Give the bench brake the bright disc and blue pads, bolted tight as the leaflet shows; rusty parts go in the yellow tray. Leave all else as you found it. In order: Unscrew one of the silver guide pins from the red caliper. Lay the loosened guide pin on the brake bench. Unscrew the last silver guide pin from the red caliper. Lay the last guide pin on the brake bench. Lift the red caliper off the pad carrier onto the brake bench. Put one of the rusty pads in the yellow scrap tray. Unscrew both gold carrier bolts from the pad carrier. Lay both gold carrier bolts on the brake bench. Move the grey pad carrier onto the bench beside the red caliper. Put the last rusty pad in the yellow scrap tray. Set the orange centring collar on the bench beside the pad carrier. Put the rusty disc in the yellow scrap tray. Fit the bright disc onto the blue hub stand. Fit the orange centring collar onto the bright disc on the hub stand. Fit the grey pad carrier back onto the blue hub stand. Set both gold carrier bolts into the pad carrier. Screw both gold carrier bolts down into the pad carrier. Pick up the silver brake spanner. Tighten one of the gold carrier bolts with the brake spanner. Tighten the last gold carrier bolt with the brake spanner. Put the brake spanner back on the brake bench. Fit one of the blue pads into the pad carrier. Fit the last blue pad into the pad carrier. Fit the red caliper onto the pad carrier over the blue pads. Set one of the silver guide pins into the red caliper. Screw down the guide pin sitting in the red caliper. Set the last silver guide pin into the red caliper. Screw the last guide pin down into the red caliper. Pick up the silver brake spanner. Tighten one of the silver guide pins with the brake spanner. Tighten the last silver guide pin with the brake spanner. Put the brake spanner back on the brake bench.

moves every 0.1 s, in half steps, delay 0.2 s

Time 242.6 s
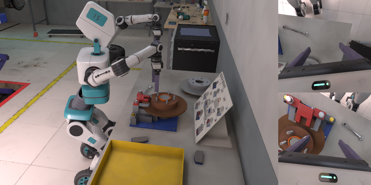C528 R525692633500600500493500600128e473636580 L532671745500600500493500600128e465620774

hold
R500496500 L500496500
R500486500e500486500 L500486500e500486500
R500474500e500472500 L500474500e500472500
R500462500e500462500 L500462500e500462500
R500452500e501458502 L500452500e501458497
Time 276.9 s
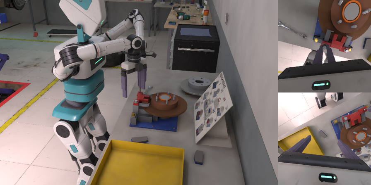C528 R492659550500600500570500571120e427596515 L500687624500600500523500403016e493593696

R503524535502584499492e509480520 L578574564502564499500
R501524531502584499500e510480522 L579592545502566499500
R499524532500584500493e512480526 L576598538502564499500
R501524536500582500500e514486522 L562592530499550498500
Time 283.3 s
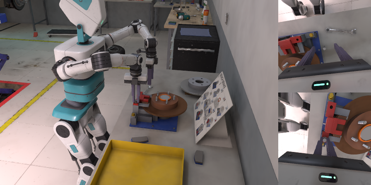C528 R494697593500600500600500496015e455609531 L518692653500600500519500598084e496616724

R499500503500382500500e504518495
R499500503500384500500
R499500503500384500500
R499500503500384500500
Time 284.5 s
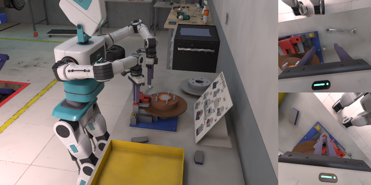C528 R494697593500600501457499590015e457619528 L518692653500600500519500598084e496616724

hold
hold
R500500500500508500500
R500500500500548500500
R500500500500592500500e497480506
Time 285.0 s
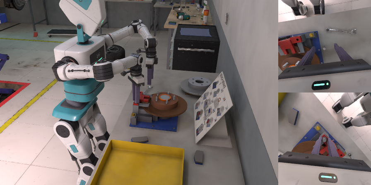C528 R494697593500600501457499590025e457619528 L518692653500600500519500598084e496616724

R500500500500612500500
R500498500500616500500
R500498500500616500500
R500500500500616500500e498480508
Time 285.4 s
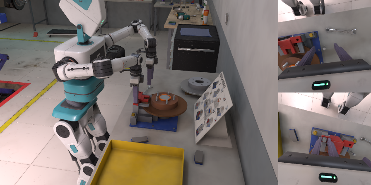C528 R494697593500600500523500597025e457616529 L518692653500600500519500598084e496616724

R500502500500616500500
R500500500500616500500
R500500500500616500500e496476509
R500500500500616500500
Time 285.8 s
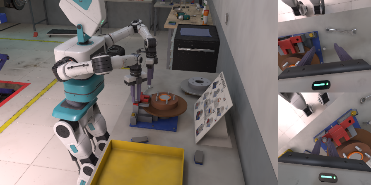C528 R494697593500600500589500545025e456612530 L518692653500600500519500598084e496616724

R501498502502616499500
R500498500502614499500e493472513
R499500498500614500500
R500500500500616500500
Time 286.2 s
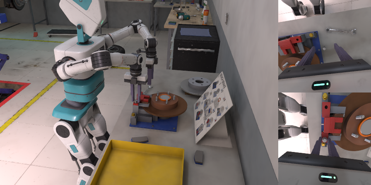C528 R494696593500600500592500460025e455608532 L518692653500600500519500598084e496616724

R500500500500616500500
R500500500500616500500e493470520
R500500500500616500500
R500500500500616500500
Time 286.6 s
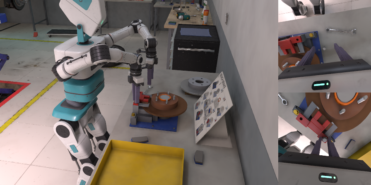C528 R494697593500600500529500404025e454602536 L518692653500600500519500598084e496616724

R500500500500616500500
R500500500500614500500e491466530
R500500500500614500500
R500500500500616500500
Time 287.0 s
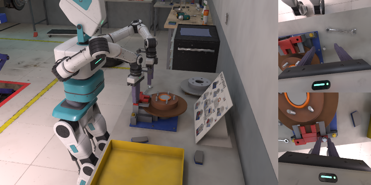C528 R494697593500600500445500417025e452595540 L518692653500600500519500598084e496616724

R500500500500616500500e493478524
R500500500500608500474e494486519
R500500500500566500500
R500500500500524500500
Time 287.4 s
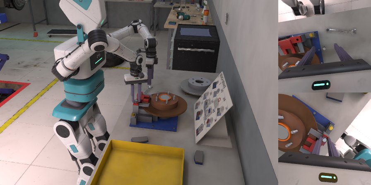C528 R494697593500600500401500488025e450589547 L518692653500600500519500598084e496616724

hold
hold
hold
R500500500500490500500
R500500500498450501500
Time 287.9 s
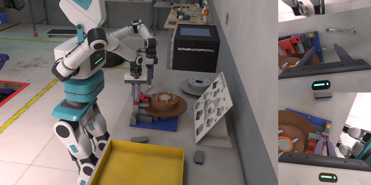C528 R494697593500600500400500508015e450588549 L518692653500600500519500598084e496616724

R500500500498408501500
R500500500500388500500
R500500500500386500500
R500500500501386502500
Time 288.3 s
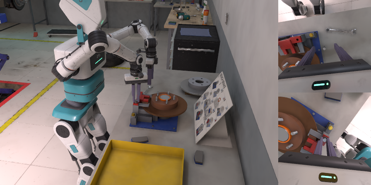C528 R494697593500600499404500472015e451590546 L518692653500600500519500598084e496616724

R500500500501384502500
R500500500500384500500
R501500502500384500500e506524481
R501500502500384500500
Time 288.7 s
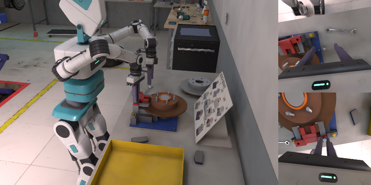C528 R494697593500600499459499409015e453598539 L518692653500600500519500598084e496616724

R501500502500384500500
R501500502501384502500
R501500502501384502500e505524488
R502500504500384500500
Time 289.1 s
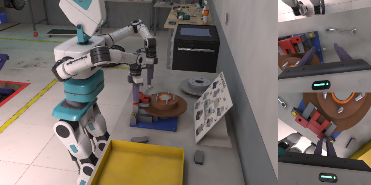C528 R494696593500600499544499410015e454604534 L518692653500600500519500598084e496616724

R502500504500384500500
R500500504503384501500
R500500504501384502500e504520491
R500500504501384502500
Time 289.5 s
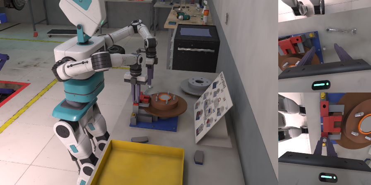C528 R494696593500600499597499476015e456610532 L518692653500600500519500598084e496616724

R499500503501384502500
R499500503501384502500e502514495
R497500504501384502500
R497500504500384500500
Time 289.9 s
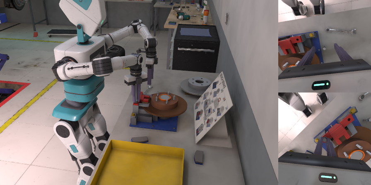C528 R494696593500600500581500559015e457615530 L518692653500600500519500598084e496616724

R497500504501384502500
R497500504501384502500
R496500502500392500500e501510497
R496500502500434500500
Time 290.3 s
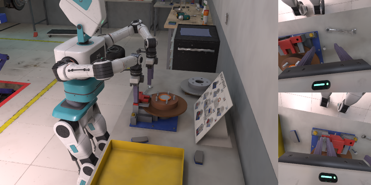C528 R494696593500600500507500600015e457618528 L518692653500600500519500598084e496616724

R498500501501476502500
hold
hold
hold
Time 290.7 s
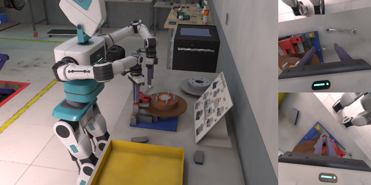C528 R494696593500600500456500590015e457620528 L518692653500600500519500598084e496616724

hold
R498500501500500500510
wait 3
R500500500500526500500
R500500500500574500500
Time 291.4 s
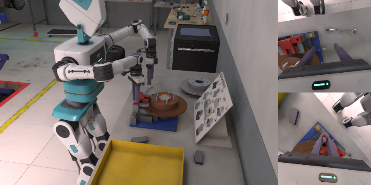C528 R494696593500600500456500590025e457620528 L518692653500600500519500598084e496616724

R500500500500606500500
R500500500500614500500e498480505
R500500500500614500500
R500498500500616500500
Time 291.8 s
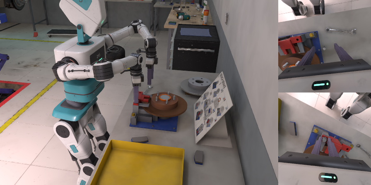C528 R494696593500600500502500600025e457619528 L518692653500600500519500598084e496616724

R500500500500616500500e496482505
R502500499500616500500
R500500500502616499500e495478507
R500500500502616499500
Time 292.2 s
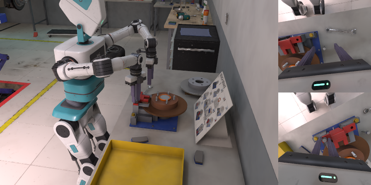C528 R494696593500600500570500571025e457614530 L518692653500600500519500598084e496616724

R500500500500616500500
R500500500500616500500e497476511
R500500500500616500500
R500500500500614500500
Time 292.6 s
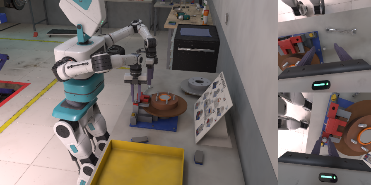C528 R494696593500600500598500481025e456610531 L518692653500600500519500598084e496616724

R500500500500614500500e494474515
R500498500500616500500
R500498500500616500500
R500500500500616500500
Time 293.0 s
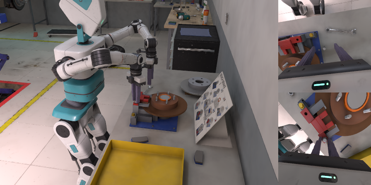C528 R494696593500600500549500413025e455605534 L518692653500600500519500598084e496616724

R500500500500616500500e492466523
R500500500499616498500
R500500500500616500500
R500500500500614500500
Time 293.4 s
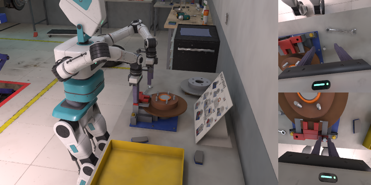C528 R494696593500600500464500407025e453599538 L518692653500600500519500598084e496616724

R500500500500614500500
R498500501500616500500
R500500500500590500474
R500500500500544500500
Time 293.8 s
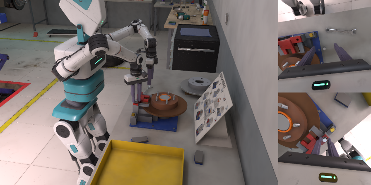C528 R494696593500600500410500457025e451592544 L518692653500600500519500598084e496616724

hold
hold
hold
hold
